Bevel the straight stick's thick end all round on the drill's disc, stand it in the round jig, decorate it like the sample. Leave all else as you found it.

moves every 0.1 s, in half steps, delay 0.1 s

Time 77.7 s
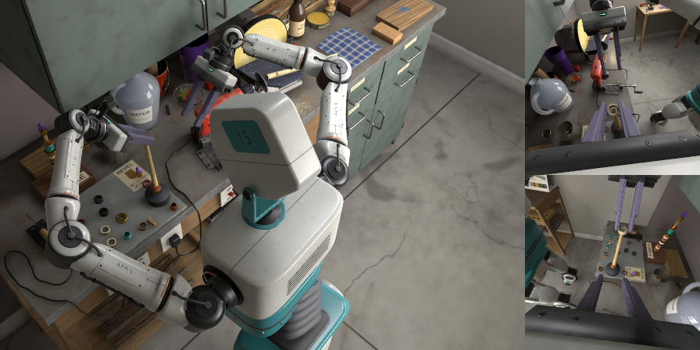C551 R456799537454574452428500569044e558767553 L429793514549571551572500430027e405757406

L500564498
L500580498e486530490
L498594500e486536492
L500604500e486544496
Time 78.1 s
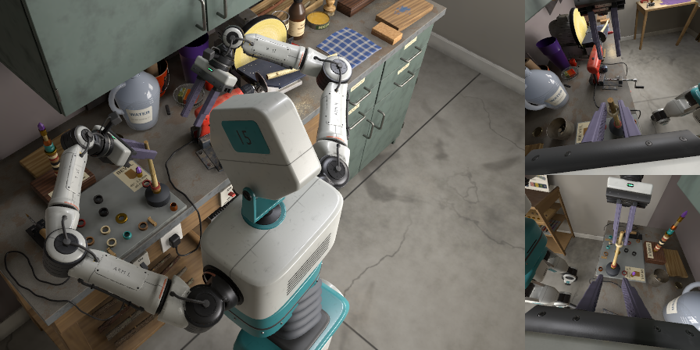C551 R456799537454574452428500569044e558767553 L429808513549571551571500430027e403763405

L502604498e488544500
L502596498
L502580500
L500566500
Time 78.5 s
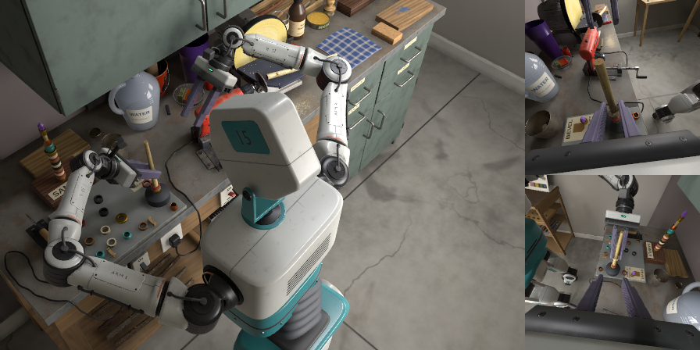C551 R456799537454574452428500569044e558767553 L429832513549571550571500430027e400775405

L502548498
L502532498500500500510
L500516500
hold
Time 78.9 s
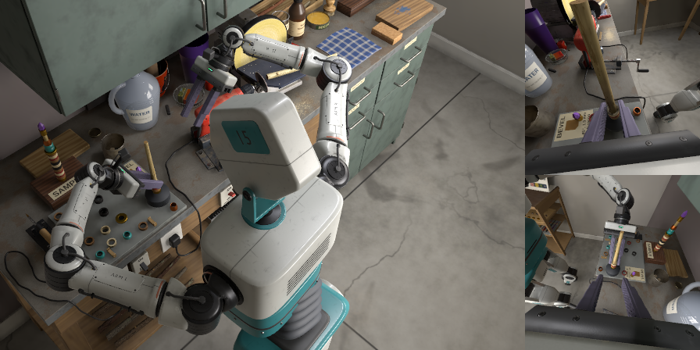C551 R456799537454575452428500569044e558767553 L429839513549571551571500430027e399778405

hold
L498498498
L486496486
L470492470
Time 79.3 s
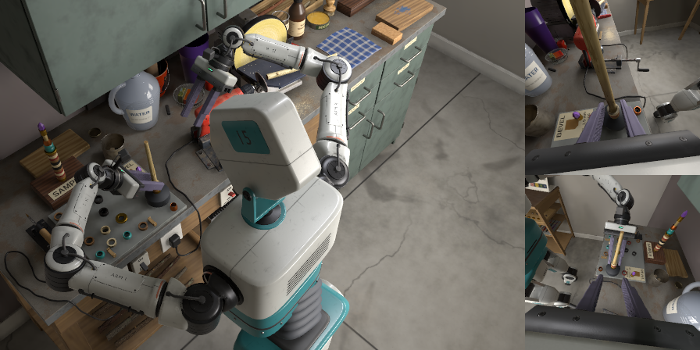C551 R456799537454574452428500569044e558767553 L429839513549571550571500430037e399779405

L450492457
L437496449e490504458
L419506451e494506464
L408516457
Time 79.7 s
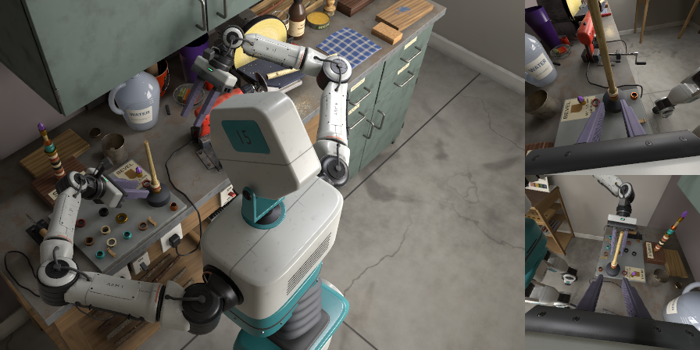C551 R456799537454574452428500569044e558767553 L414839502549571551572500430037e397780395

L402520463
L400520465
L402522463
L404522463
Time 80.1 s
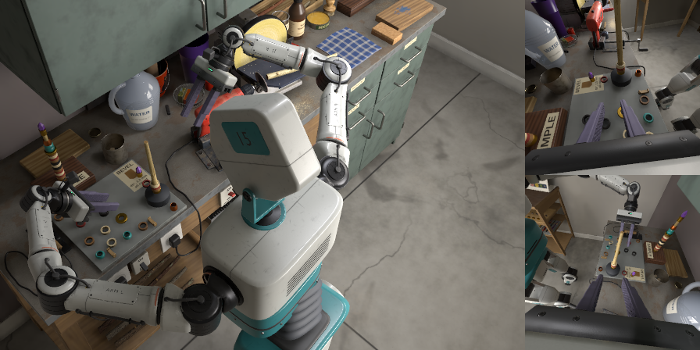C551 R456799537454574452428500569044e558768553 L395842494549571551571500430037e397784394

L410520467
L418518471
L440512479
L462510486
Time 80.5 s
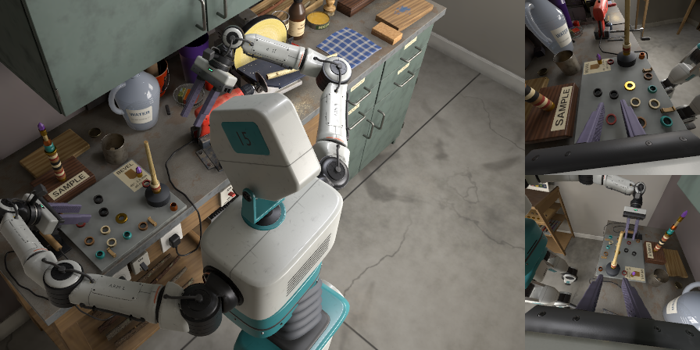C551 R456799537454575452428500569044e558768553 L377846487550571551571500430037e398789401

L478504494
L490502498
hold
hold
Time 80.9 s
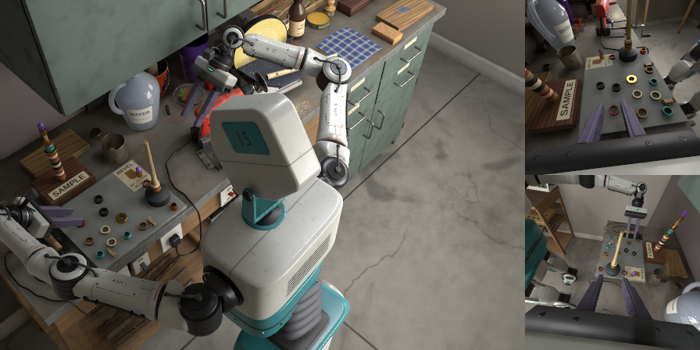C551 R456799537454575452428500569044e558768553 L373847486549571551571500430037e399791406

L504518506500498500500
L508536510
L510542510
L508534510500500500463
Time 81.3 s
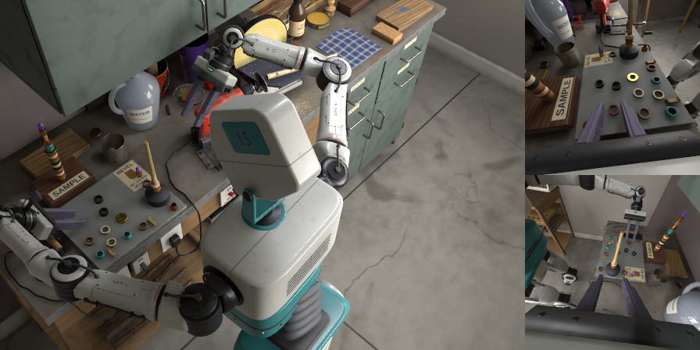C551 R456799537454575452428500569044e558768553 L374852487549571551572500431037e399793406

L504520506
hold
hold
L500496500
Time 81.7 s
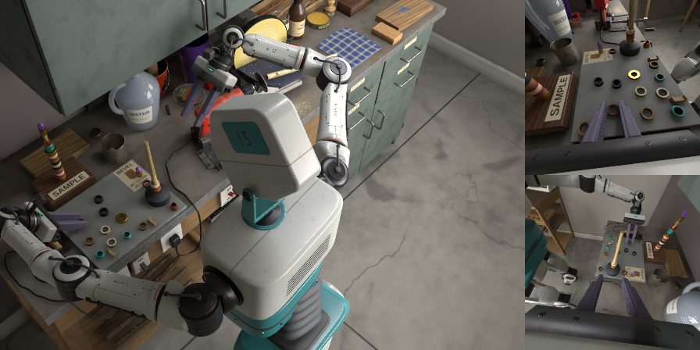C551 R456799537454575452428500569044e557768553 L375856488549571551572500431027e400796408

L502480502
L506462504
L522442510e490458470
L540428518e490450462
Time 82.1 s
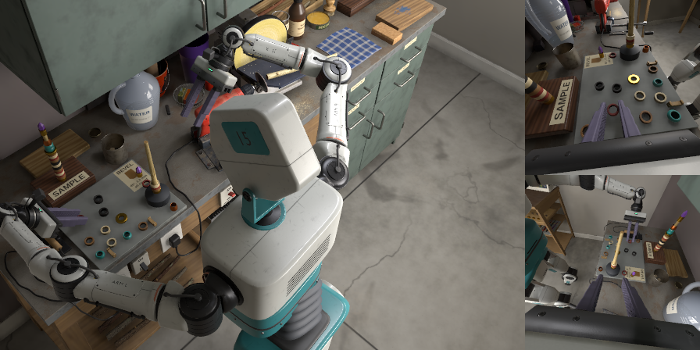C551 R455799537454574452428500569044e558768553 L377848489549571551572500431027e398791404

L556416525e492444466
L564408531
L568406533
L570406531
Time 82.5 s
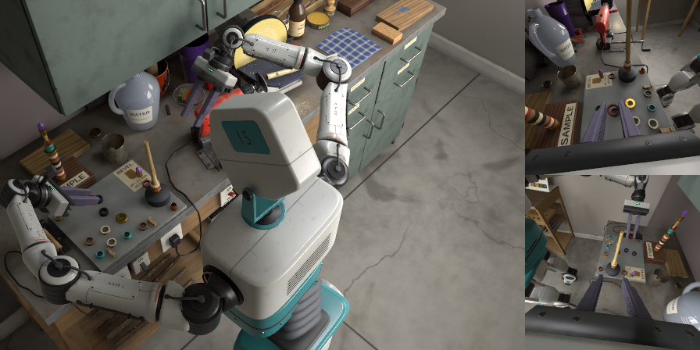C551 R456799537454574452428500569044e558767553 L388831495549571551572500431027e397781399

L570404531
L568404533
L568406535
L570406533
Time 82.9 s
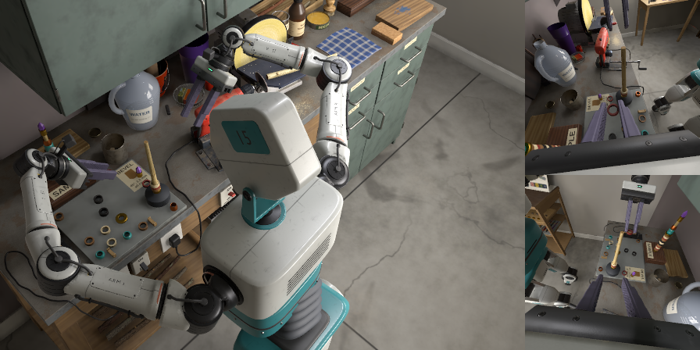C551 R456799537454574452428500569044e558767553 L405808503549571551572500431027e400768399

L570406533e522446520
L568414531
L566436531
L564460531
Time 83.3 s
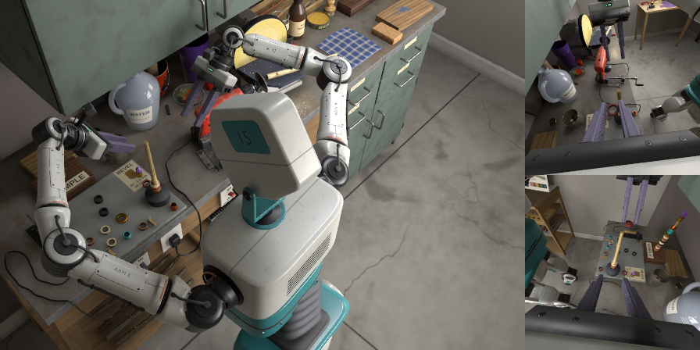C551 R456799537454574452428500569044e558767553 L418791509549571551572500431027e403760403

L550484527
L536498518
L520502508
hold
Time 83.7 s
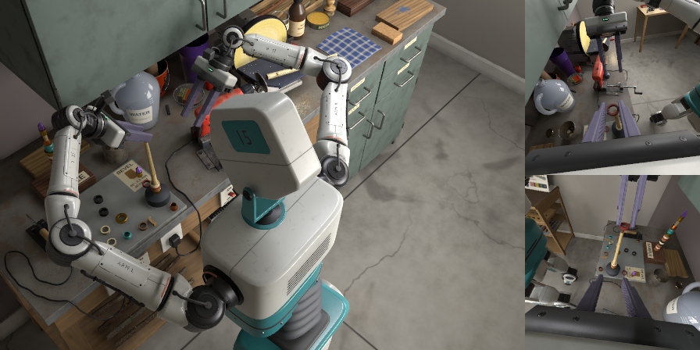C551 R456799537454575452428500569044e558767553 L428788514549571551572500431027e406756407

hold
hold
L500518498
L498536496
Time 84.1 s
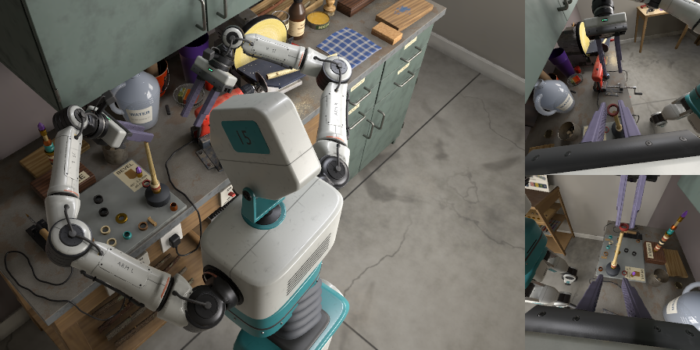C551 R456799537454574452428500569044e558767553 L429790514549571551572500431027e406757406

L498550498500500498500
L500562500e488524492
L500584500e488526492
L500600498
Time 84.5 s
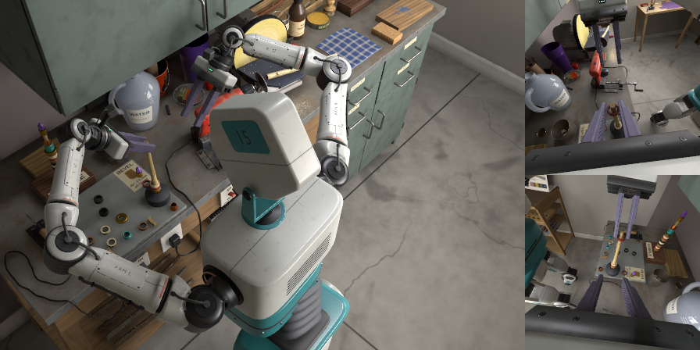C551 R456799537454574452428500569044e558767553 L428801513550570551572500431027e404761405

L500612498
L502614500
L502602500
L502580498
